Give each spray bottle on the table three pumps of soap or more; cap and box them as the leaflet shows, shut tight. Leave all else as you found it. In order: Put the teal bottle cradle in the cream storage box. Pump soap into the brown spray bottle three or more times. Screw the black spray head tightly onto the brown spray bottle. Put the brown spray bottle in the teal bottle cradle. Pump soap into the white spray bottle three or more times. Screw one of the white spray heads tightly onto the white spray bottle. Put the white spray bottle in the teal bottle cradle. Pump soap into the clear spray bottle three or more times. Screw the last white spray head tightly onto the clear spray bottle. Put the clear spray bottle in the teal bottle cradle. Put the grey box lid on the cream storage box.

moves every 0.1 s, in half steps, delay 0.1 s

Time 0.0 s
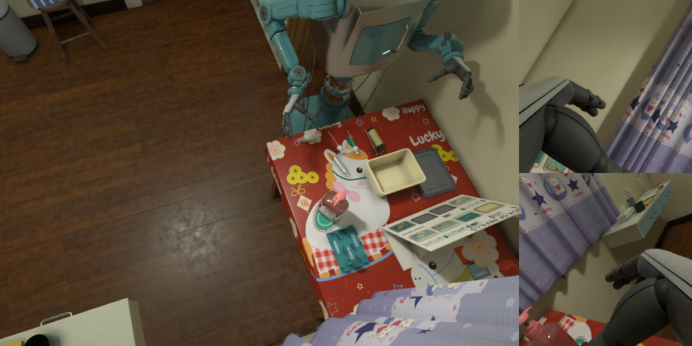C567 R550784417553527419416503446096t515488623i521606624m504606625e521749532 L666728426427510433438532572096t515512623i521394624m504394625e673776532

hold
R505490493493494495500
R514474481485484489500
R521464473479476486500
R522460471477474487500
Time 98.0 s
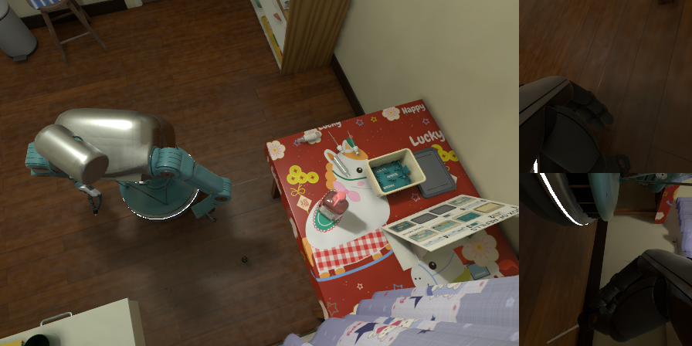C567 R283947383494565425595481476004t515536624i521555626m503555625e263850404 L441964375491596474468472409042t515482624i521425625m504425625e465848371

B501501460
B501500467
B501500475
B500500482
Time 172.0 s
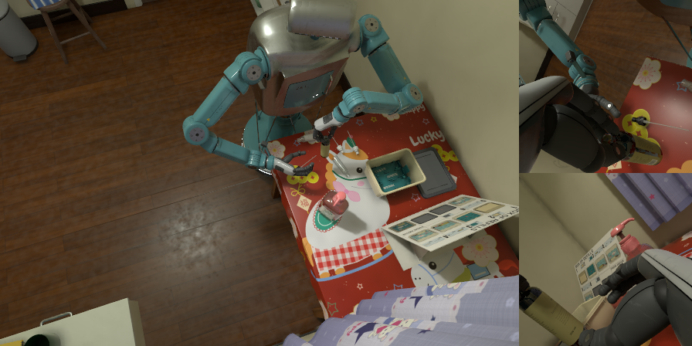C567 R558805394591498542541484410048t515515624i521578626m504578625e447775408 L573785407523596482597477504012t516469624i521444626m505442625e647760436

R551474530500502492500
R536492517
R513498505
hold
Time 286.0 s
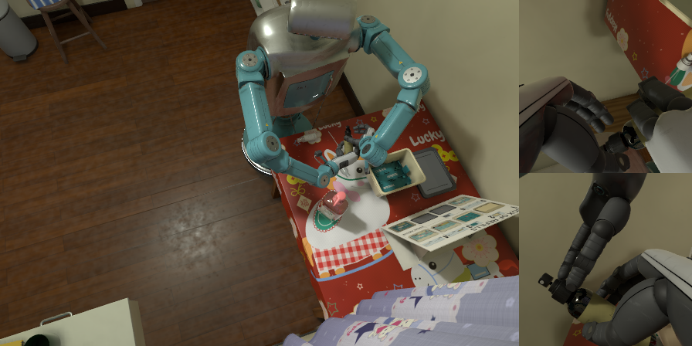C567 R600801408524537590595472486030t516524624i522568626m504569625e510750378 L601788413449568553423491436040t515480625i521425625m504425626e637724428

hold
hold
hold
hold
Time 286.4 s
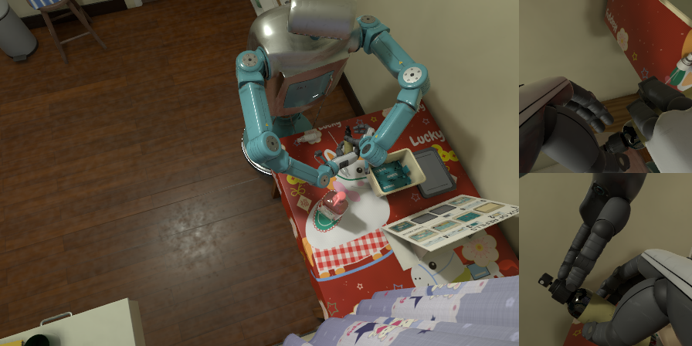C567 R600801408524537590595472486030t516524624i522568626m504569625e510750378 L601788413449568553423491436040t515480625i521425625m504425626e637724428

hold
hold
hold
hold
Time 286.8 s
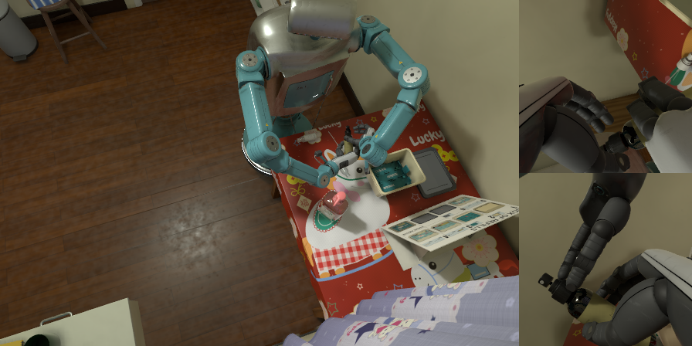C567 R600801408524537590595472486030t516524624i522568626m504569625e510750378 L601788413449568553423491436040t515480625i521425625m504425626e637724428

hold
hold
hold
hold
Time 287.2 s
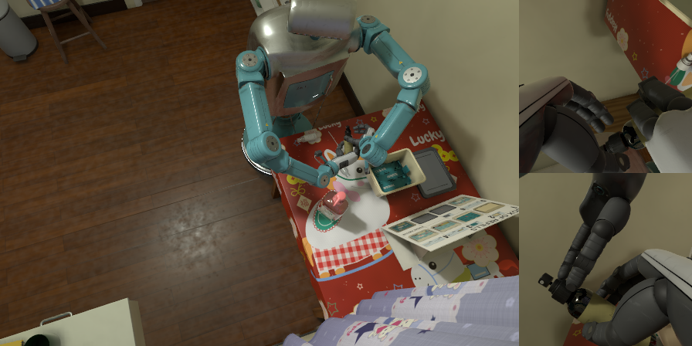C567 R600801408524537590595472486030t516524624i522568626m504569625e510750378 L601788413449568553423491436040t515480625i521425625m504425626e637724428

hold
hold
hold
hold
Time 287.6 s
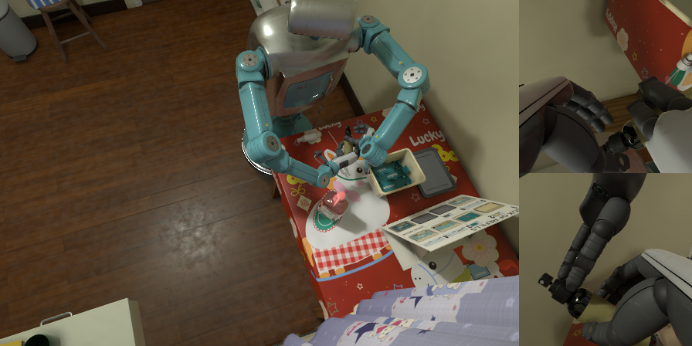C567 R600801408524537590595472486030t516524624i522568626m504569625e510750378 L601788413449568553423491436040t515480625i521425625m504425626e637724428

hold
hold
hold
hold
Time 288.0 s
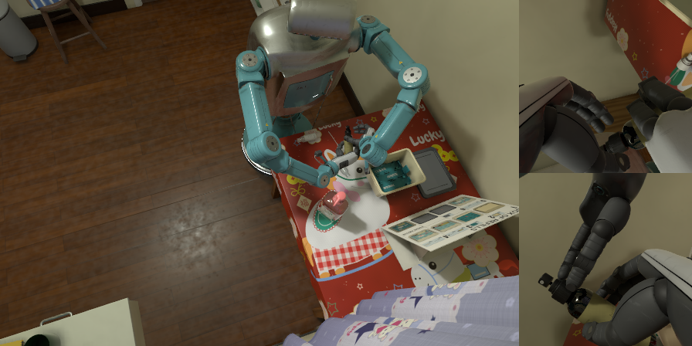C567 R600801408524537590595472486030t516524624i522568626m504569625e510750378 L601788413449568553423491436040t515480625i521425625m504425626e637724428

hold
hold
hold
L501502504493488506500
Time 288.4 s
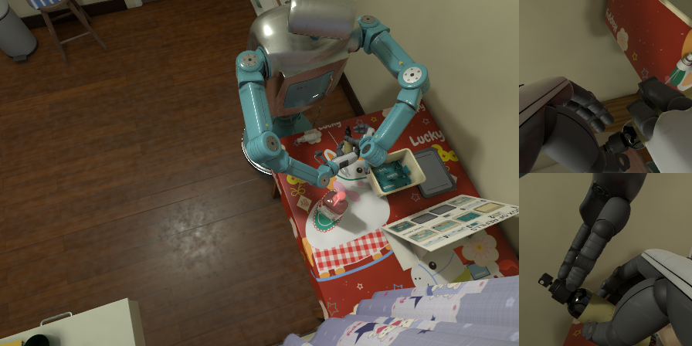C567 R600801408524537590595472486030t516524624i522568626m504569625e510750378 L601788413449568553423491436040t515480625i521425625m504425626e637724428

L502504508486476511500
L504504511483470516500
L503504512483470516500
L500504510483470516500
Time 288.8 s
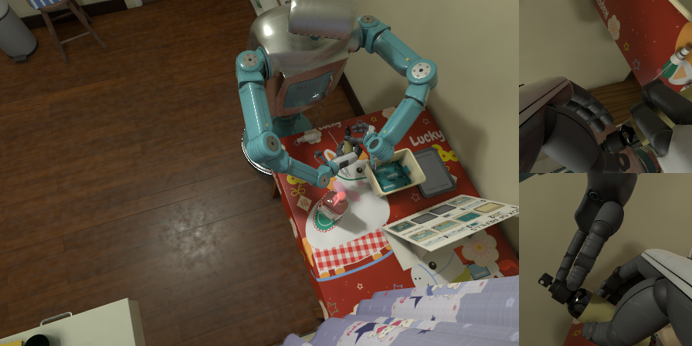C567 R600801408524537590595472486030t516524624i522568626m504569625e510750378 L601789414438568539434481428040t515480625i521425625m504425626e645722433

Rt503522494i498484495m500493498 L500504510483470514500
L503504512483470514500
L503506512483470516500
L500506510483470516500e550498553
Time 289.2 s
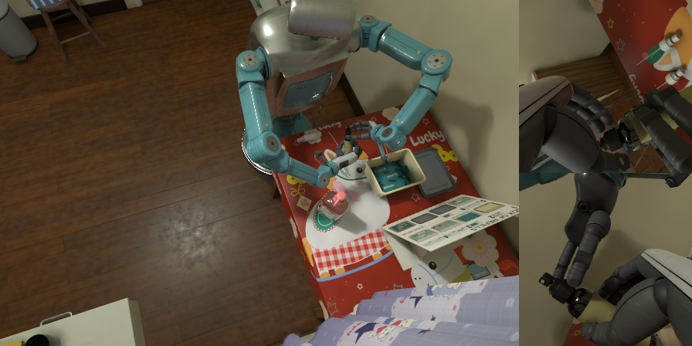C567 R600801408524537590595472486029t516524624i521568626m504569625e510750378 L600790415425564516453465419040t515480625i521425625m504425626e658721443

L498506511483472516500
L499506513483472514500
L501506512485472514500
L501502506490482510500
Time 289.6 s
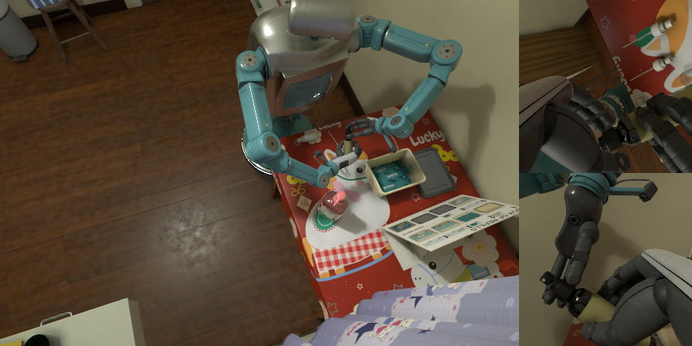C567 R600801408524537590595472486029t517524625i521568626m504568625e510750378 L600791416417555491476450417040t515480625i521425625m504425626e669722454

L500500502
hold
hold
hold
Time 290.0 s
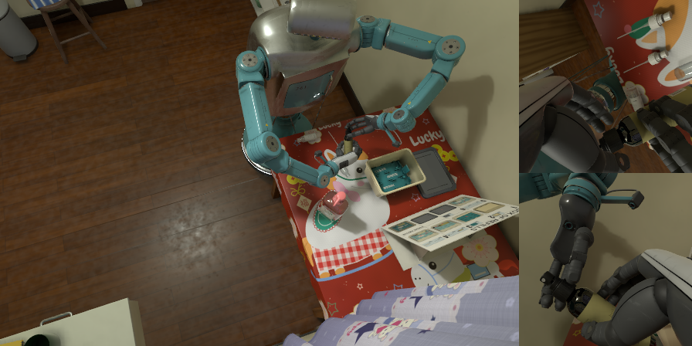C567 R600801408524537590595472486029t517524625i521568626m504568625e510750378 L600791417416551482485446417040t515480625i521425625m504425626e672723459

Rt501522494 Lt500494500i500505500m500506500
L500498500
Lt500494500i500505500m500506500
Lt500494500i500505500m500506500
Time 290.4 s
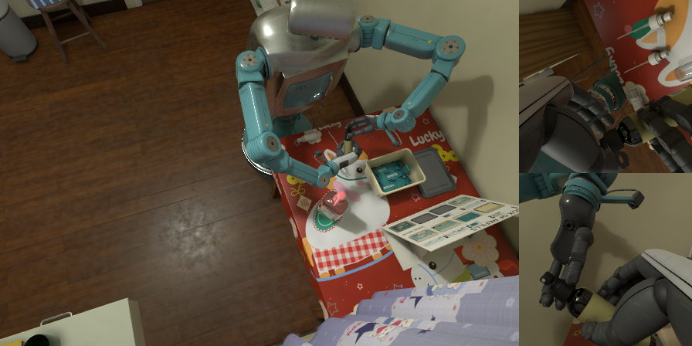C567 R600801408524537590595472486029t517524625i521568626m504568625e510750378 L600791417416551482485446417033t515477625i521429625m504429626e672723459

Lt500495500i500505500m500506500
Lt500495500i500505500m500506500
Lt500495500i500505500m500506500
Lt500500499i500505500m500501499
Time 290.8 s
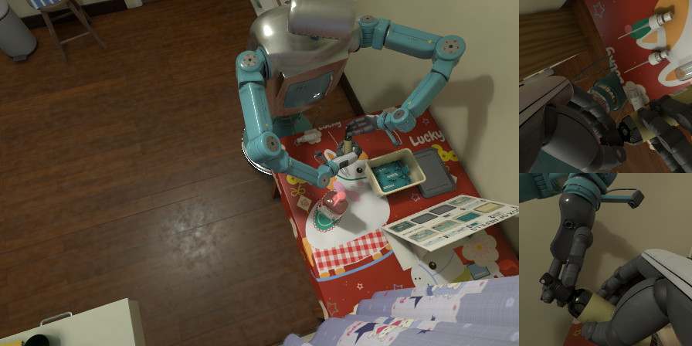C567 R600801408524537590595472486029t516524625i521568626m504568625e510750378 L600790417416551482485446417022t515472625i521434625m504436626e672723459

Lt501493498i500503499m500502498
Lt501485495i500507497m500504497
Rt500522494 Lt502477493i499511496m500507498
Rt501528491i499481494m501492497 Lt503472490i499516494m500509497
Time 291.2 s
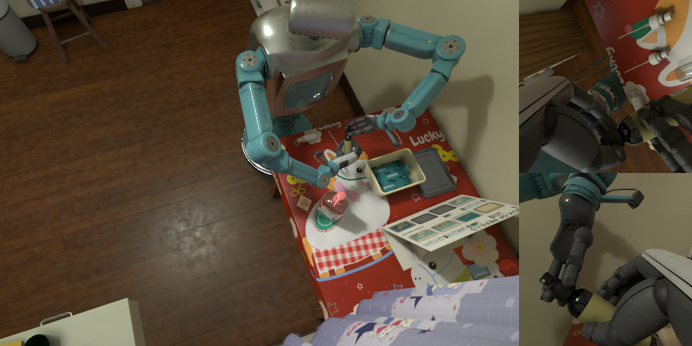C567 R600801408524537590595472486029t516524625i521568626m504568625e510750378 L600790417416551482485446417020t515471624i521436625m504437625e672723459

Rt501529490i499480493 Lt503472489i499517493m500510496
Rm501491496 L500500500501504496500i499518493
L500498498502512491500
L499498496504516489500
